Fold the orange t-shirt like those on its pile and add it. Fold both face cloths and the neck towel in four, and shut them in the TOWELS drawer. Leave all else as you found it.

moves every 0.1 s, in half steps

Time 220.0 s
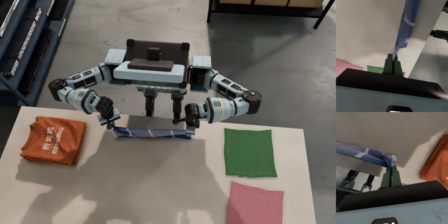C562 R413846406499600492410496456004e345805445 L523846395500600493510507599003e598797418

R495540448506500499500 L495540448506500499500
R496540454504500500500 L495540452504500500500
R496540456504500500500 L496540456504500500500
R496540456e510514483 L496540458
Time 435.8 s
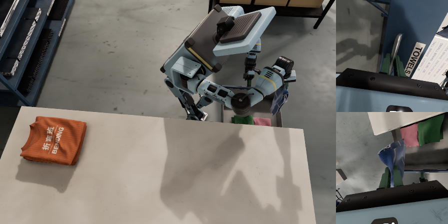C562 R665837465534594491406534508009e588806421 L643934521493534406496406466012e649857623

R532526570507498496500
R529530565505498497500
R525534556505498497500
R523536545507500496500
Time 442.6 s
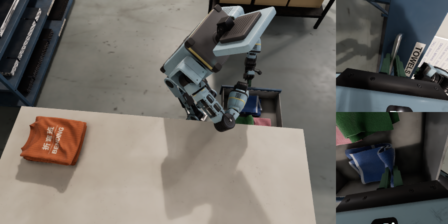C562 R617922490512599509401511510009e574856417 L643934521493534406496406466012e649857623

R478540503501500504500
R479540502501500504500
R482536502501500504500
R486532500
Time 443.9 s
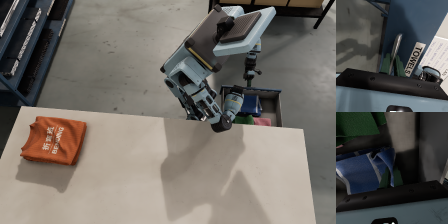C562 R611933490508599509401507510009e571862418 L643934521493534406496406466012e649857623

R488488501
R484488501499500503500
R481488500501498504500
R481494500501498504500
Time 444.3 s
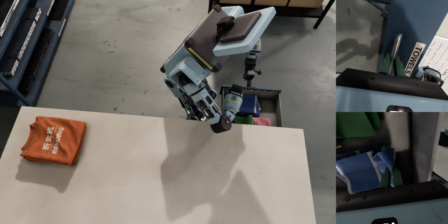C562 R608930490507599509401506509009e570861417 L643934521493534406496406466012e649857623

R479498502501500504500
R478500503501500504500
R482500502501500504500
R486500500
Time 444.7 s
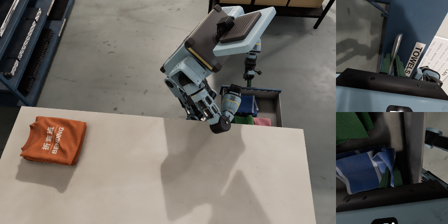C562 R604930491504599510400503509009e569862417 L643934521493534406496406466012e649857623

R488500501
R493500500501500502500
hold
hold
hold
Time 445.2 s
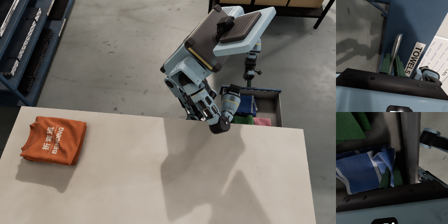C562 R602930491504599510400503509009e568862416 L643934521493534406496406466012e649857623

R503492501
R507480500499500498500
R512468499498500497500e515480497
R514458500498500497500e517474496
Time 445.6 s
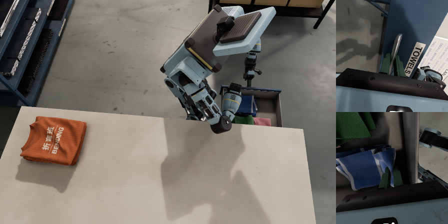C562 R604925491505599509401505509009e570860416 L643934521493534406496406466012e649857623

R519450500498500497500e518472495
R523444499497500495500
R525442498498500494500
R529442497497500492500
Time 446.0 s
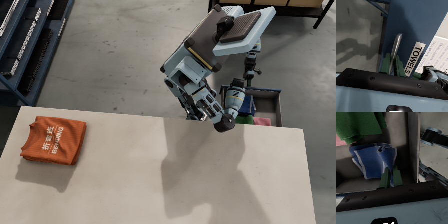C562 R609913490509599508401509509009e574853415 L643934521493534406496406466012e649857623

R529446497497500492500
R534446497497500492500
R537446497497502492500
R539448498497502492500
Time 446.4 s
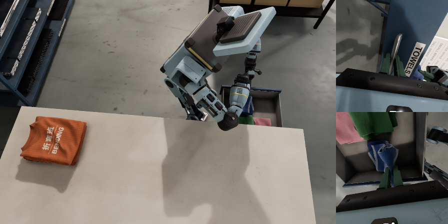C562 R617901490515599505401514510009e578847415 L643934521493534406496406466012e649857623

R539450498499500491500
R541448497498500489500
R543450496498500489500
R546452496496500491500
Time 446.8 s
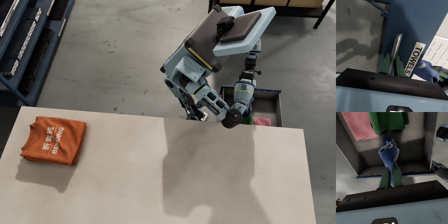C562 R626890489521598504403521510009e582840416 L643934521493534406496406466012e649857623

R548454497497500492500
R548456497499500491500
R548458497499500491500
R550458496498500489500
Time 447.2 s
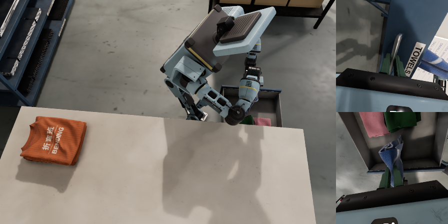C562 R636881488526597503404526509009e585835418 L643934521493534406496406466012e649857623

R552456495
R554456495497500492500
R555460497497502492500
R557464496499502491500
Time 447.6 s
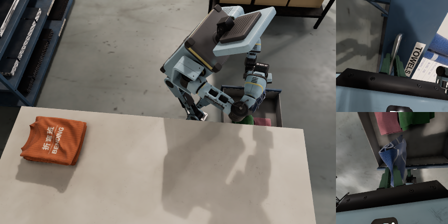C562 R648872487530595501405530510009e589829422 L643934521493534406496406466012e649857623

R559474495499500491500
R562480495499500491500
R560490496497500492500
R560496496
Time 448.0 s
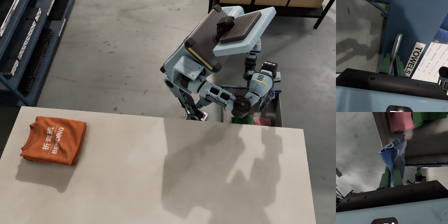C562 R661869486535594500407535509009e592826426 L643934521493534406496406466012e649857623

R562500495499500496500
R562500495499500496500
R559502495498500494500
R550504496
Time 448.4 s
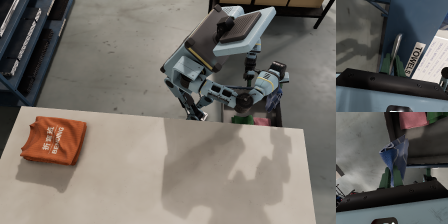C562 R673869485537593499407537509009e596825432 L643934521493534406496406466012e649857623

R538504496
R528502498
R513500498
R504500499
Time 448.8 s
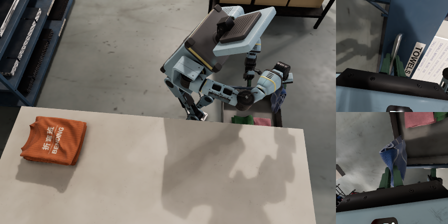C562 R678870485537593499408537509009e598825436 L643934521493534406496406466012e649857623

hold
hold
hold
hold
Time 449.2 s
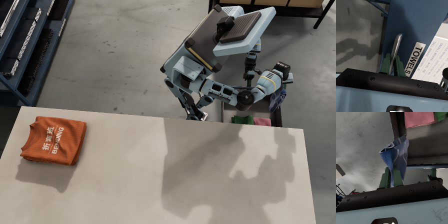C562 R678870485537593499408537509009e598825436 L643934521493534406496406466012e649857623

hold
hold
hold
hold
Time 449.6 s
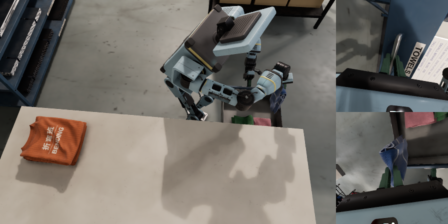C562 R678870485537593499408537509009e598825436 L643934521493534406496406466012e649857623

hold
hold
hold
hold
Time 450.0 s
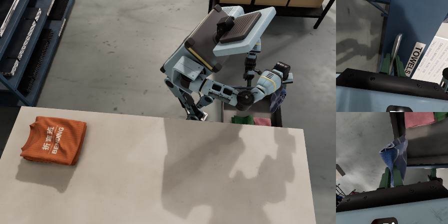C562 R678870485537593499408537509009e598825436 L643934521493534406496406466012e649857623

hold
hold
hold
hold
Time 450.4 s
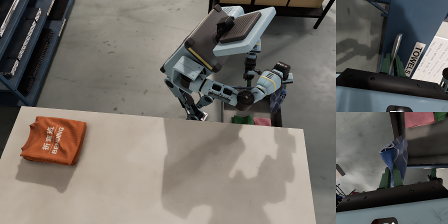C562 R678870485537593499408537509009e598825436 L643934521493534406496406466012e649857623

hold
hold
hold
hold
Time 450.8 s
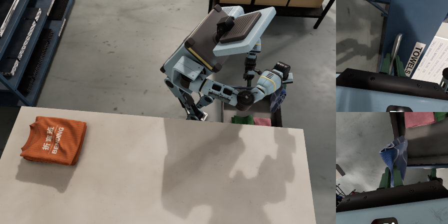C562 R678870485537593499408537509009e598825436 L643934521493534406496406466012e649857623

R500506500
R500514500
R497524499500500500500
R497530499501500502500
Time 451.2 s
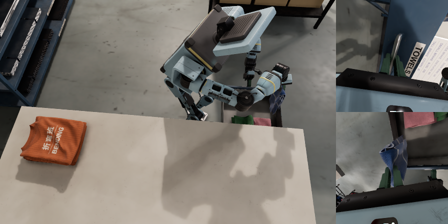C562 R678874485536593499407536509009e598827436 L643934521493534406496406466012e649857623

R494536502
R489536502503500501500
R481532500
R472528502
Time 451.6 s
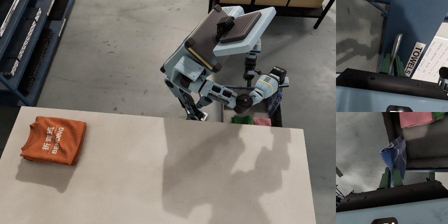C562 R675881485536593500407535509009e597831435 L643934521493534406496406466012e649857623

R463526503
R459524503
R462526501501500502500
R466528503
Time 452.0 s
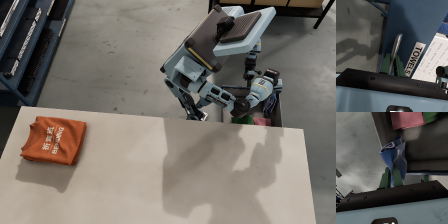C562 R667887485535594501407535510009e594835430 L643934521493534406496406466012e649857623

R468530502
R468530502503500501500
R469530501
R469530504
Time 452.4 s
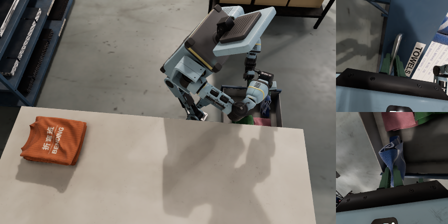C562 R660893486535594502407534510009e591839427 L643934521493534406496406466012e649857623

R469532504
R471532503501500502500
R469530501
R469530501
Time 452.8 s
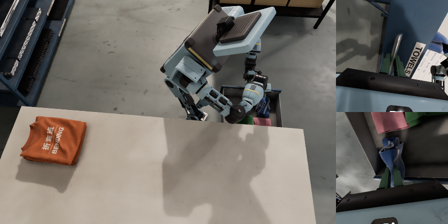C562 R653900487534594502406533510009e588843425 L643934521493534406496406466012e649857623

R468530502501500502500
R469530504
R471530503501498502500
R471532503
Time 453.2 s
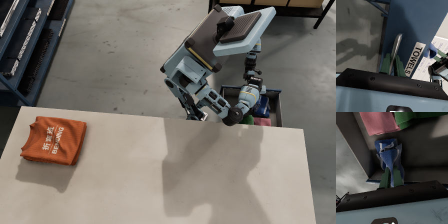C562 R647907487533594503406532510009e585847423 L643934521493534406496406466012e649857623

R468532502501500502500
R468530502
R468530502501500502500
R471530503502500503500
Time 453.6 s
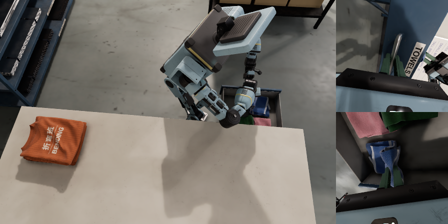C562 R640914488531595504405531510009e581851421 L643934521493534406496406466012e649857623

R471530503
R468532502501500502500
R468530502501500502500
R466530503502500503500
